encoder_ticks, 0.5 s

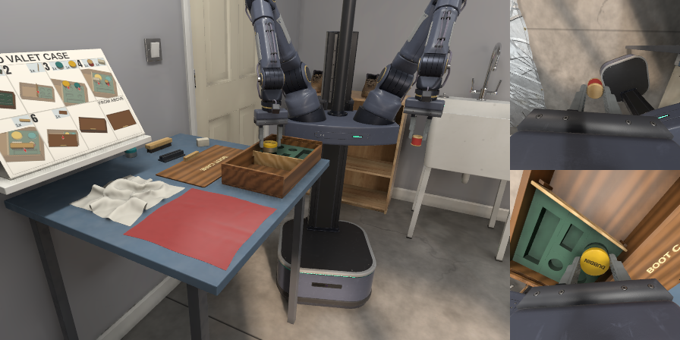R joints 15 22 4 123 -37 37 0, 359 -278 78, 0 0 -100, 33 -95 0, 53. L joints -4 18 -2 121 -28 46 -2, 373 216 132, 0 0 -100, -43 -90 0, 30. Torso joints 538. Base. Camera 1495 -207 451, -92 -10 -39, -11 99 1
2214,2299,2089,3451,1627,2464,2049,53,1998,2254,2029,3421,1731,2566,2025,30,538,0,0,2048

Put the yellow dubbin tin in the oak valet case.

2213,2298,2087,3451,1625,2464,2050,43,1998,2254,2029,3421,1731,2566,2025,0,538,0,0,2048
